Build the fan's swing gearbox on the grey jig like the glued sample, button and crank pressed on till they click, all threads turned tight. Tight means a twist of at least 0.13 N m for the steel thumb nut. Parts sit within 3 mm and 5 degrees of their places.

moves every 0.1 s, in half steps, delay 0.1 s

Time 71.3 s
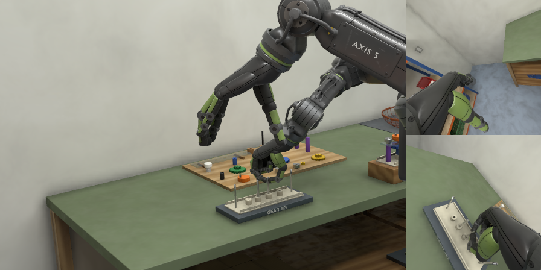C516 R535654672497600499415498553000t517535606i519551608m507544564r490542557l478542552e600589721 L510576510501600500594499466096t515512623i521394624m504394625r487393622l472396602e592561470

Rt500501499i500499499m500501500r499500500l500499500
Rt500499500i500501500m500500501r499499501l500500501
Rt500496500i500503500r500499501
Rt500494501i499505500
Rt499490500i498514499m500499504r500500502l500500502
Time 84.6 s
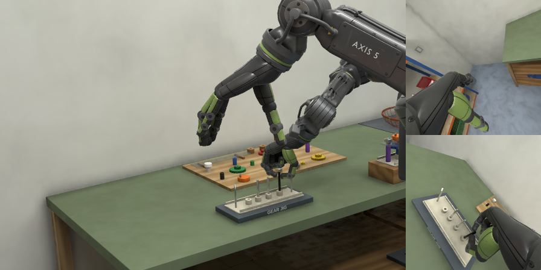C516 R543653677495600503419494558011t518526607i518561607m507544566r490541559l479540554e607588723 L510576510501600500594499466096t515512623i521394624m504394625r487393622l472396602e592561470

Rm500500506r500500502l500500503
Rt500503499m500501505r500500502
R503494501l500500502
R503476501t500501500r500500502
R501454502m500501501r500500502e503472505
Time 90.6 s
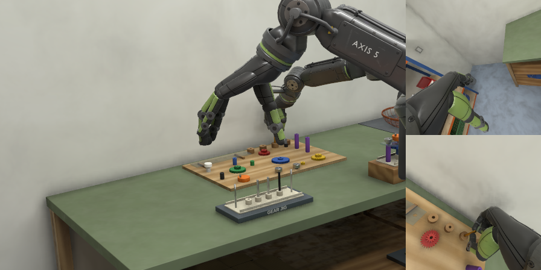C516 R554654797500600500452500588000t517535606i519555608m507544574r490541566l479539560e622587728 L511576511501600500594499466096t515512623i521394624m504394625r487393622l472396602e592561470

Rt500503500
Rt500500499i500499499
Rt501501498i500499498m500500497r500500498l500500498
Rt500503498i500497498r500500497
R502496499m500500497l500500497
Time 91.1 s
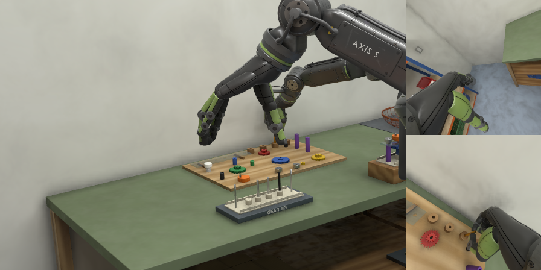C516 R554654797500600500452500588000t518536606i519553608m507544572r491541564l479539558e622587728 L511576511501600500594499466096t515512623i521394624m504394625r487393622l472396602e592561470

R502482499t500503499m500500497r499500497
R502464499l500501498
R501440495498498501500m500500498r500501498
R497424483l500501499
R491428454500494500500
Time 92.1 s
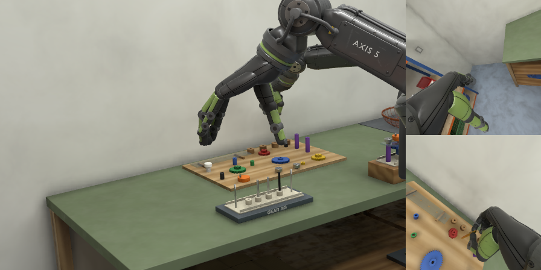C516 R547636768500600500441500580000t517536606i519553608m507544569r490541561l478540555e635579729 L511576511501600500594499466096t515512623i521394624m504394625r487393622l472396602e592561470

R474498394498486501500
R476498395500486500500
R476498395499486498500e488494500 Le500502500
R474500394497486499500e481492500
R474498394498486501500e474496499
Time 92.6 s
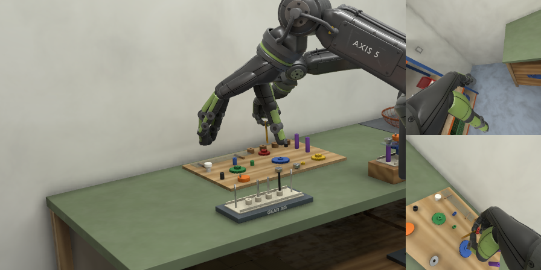C516 R541636743500600500432500573000t517536606i519553608m507544569r490541561l478540555e634579729 L511576511501600500594499466096t515512623i521394624m504394625r487393622l472396602e592561470

R474498394500486500500e468498498
R475500396499486498500e461498498
R475500396499486498500
R475498396498486501500
R474498394498486501500
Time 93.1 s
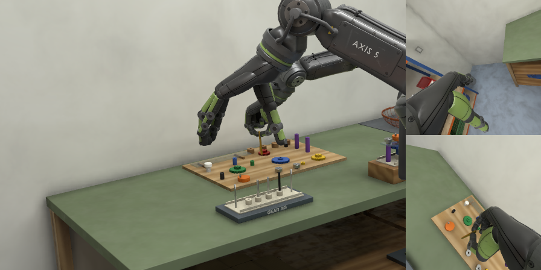C516 R533636714500600500423501563000t517536606i519553608m507544569r490541561l478540555e623579728 L510576511501600500594499466096t515512623i521394624m504394625r487393622l472396602e592561470

R475498396499486498500e438496486
R475498396499486498500e431496483
R475498396498486501500e431498479
R476500395498486501500e428500473
R477498397500486500500e424500467
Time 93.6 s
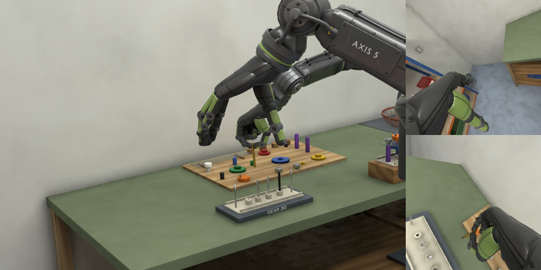C516 R525636683501600499414501552000t517536606i519553608m507544569r490541561l478540555e605578723 L510576511501600500594499466096t515512623i521394624m504394625r487393622l472396602e592561470

R477500400500486500500e423504462
R477512408498488501500e432506461
R483524426498490501500
R492532456
R500532484
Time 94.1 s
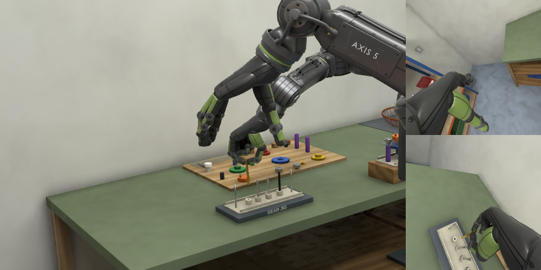C516 R520642664501600499410501544000t517536606i519553608m507544569r490541561l478540555e589581714 L510576510501600500594499466096t515512623i521394624m504394625r487393622l472396602e592561470

R502520499
hold
hold
hold
hold
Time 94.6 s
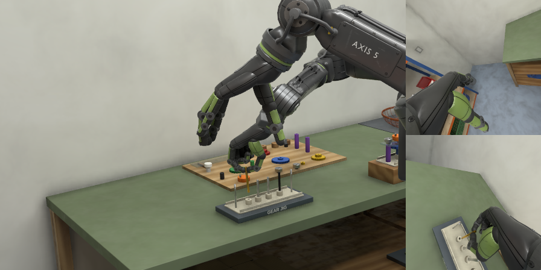C516 R520643664501600499410501544000t517536606i519553608m507544569r490541561l478540555e589582714 L510576510501600500594499466096t515512623i521394624m504394625r487393622l472396602e592561470

hold
R504498502
R503498505
hold
hold
hold
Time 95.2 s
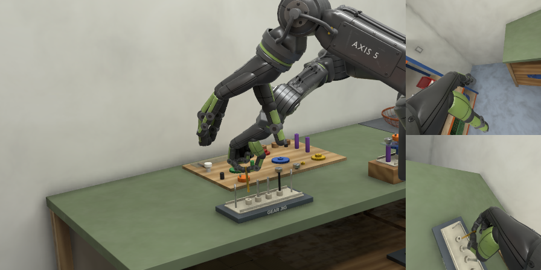C516 R520643664501600499410501544000t517536606i519553608m507544569r490541561l478540555e589582714 L510576511501600500594499466096t515512623i521394624m504394625r487393622l472396602e592561470

R506512499504500507500
R507524496507500512500
R505526497503500510500
R504520500
R504510502
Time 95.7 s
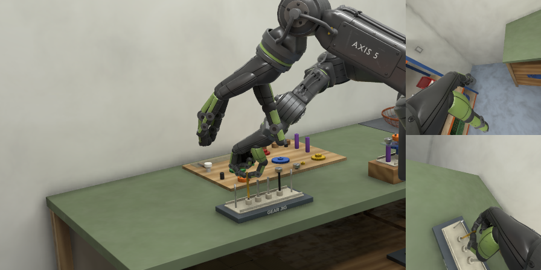C516 R521648663495600502411495544000t517536606i519553608m507544569r490541561l478540555e589586714 L510576510501600500594499466096t515512623i521394624m504394625r487393622l472396602e592561470

hold
hold
hold
R503508501t501504498i501495497m500500498r499500499l501500499
R503514501t501505498m500500497r499501497l500501498
R503512501
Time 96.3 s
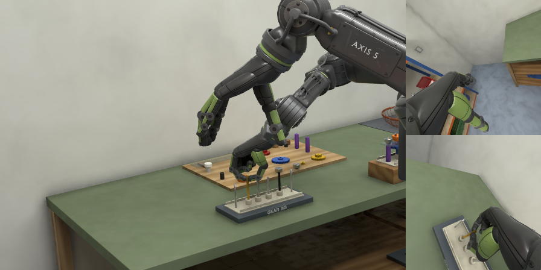C516 R521651664495600502411495544000t517536606i519553608m507544567r490541560l479541554e589588714 L510576510501600500594499466096t515512623i521394624m504394625r487393622l472396602e592561470

Rm500500497r500501497l500501498
Rm500500497r500501498l500501498
hold
Rt501504499i501496498m500501499l500500499
Rt500501499i500499499m500500501l500499500
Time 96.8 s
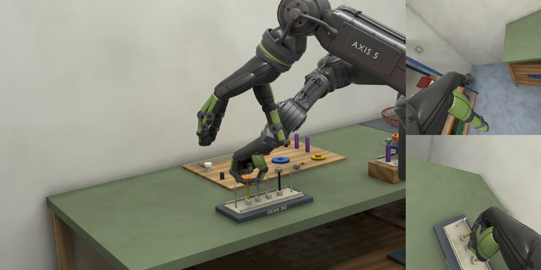C516 R521652664495600502411495544000t517536606i519553608m507544563r490543557l478542552e589588714 L510576510501600500594499466096t515512623i521394624m504394625r487393622l472396602e592561470

R501496502t500499500i500501500r500499501l500499501
Rt500496500i499503500
Rt500494502i499505500
Rt499488500i498515499m500500502r500499504l501500502
Rt500493502i499512500m500500506r500499504l501498503
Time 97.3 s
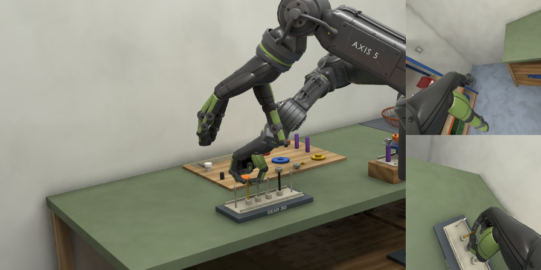C516 R521651664495600502411495544004t517531607i518557608m507544565r490542558l478541553e589588714 L510576510501600500594499466096t515512623i521394624m504394625r487393622l472396602e592561470

Rt500497499m499499507l501498504
Rm499500506r500500502l500499502
Rm499500504r500500502l500500502
R503494501m500500503r500500502
R503476501r500500502l501499502e498482501
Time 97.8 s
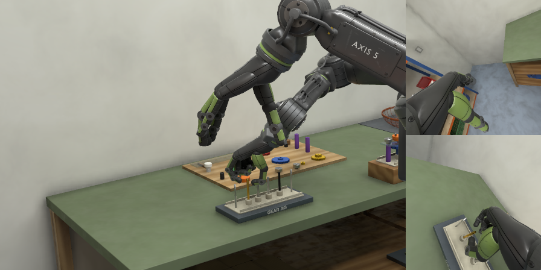C516 R521651664495600502411495544014t517526606i518567608m506544573r490541563l478539557e589588714 L510576510501600500594499466096t515512623i521394624m504394625r487393622l472396602e592561470

R504454502r500500502l501500502e498468501
R506430506r500500502
R508418514l500500501
R521434546r500499501
R535464584
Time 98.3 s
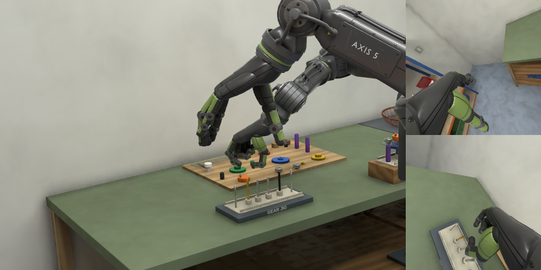C516 R522636666495600502411494544014t517527606i518568608m506543574r490541566l479539559e594579718 L510576510501600500594499466096t515512623i521394624m504394625r487393622l472396602e592561470

R543486602500502500500e597490549
R544494607e598492539
R544498604e597500530
R543500602502502499500e599502524
R540498602e595502518
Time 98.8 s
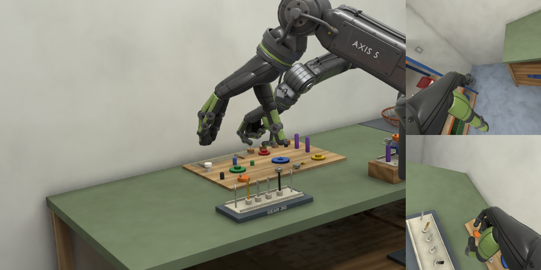C516 R533633693495600502411495545014t517527606i518568608m506543574r490540566l478539559e621578728 L510576511501600500594499466096t515512623i521394624m504394625r487393622l472396602e592561470

R541498603500502500500e592502510
R542498605500502500500
R544500604
R544500604500502500500
R541498603
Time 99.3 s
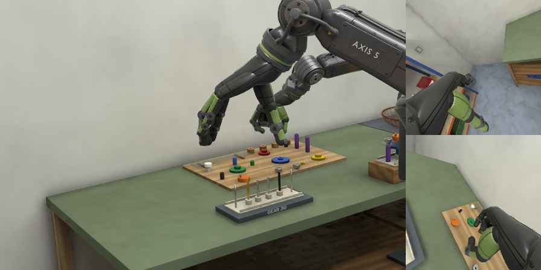C516 R544633721495600502412495547014t517527606i518568608m506543574r490540566l478539559e643579729 L511576511501600500594499466096t515512623i521394624m504394625r487393622l472396602e592561470

R541498603500502500500
R541498603502502499500
R541498603502502499500
R540498602
R542500601500502500500
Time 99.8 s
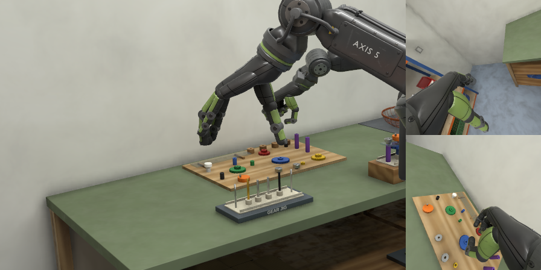C516 R555633749496600502413495548014t517527606i518568608m506543574r490540566l478539559e654579727 L511575511501600500594499466096t515512623i521394624m504394625r487393622l472396602e592561470

R542500601
R541502603
R540508602502502499500
R537524597
R535542589
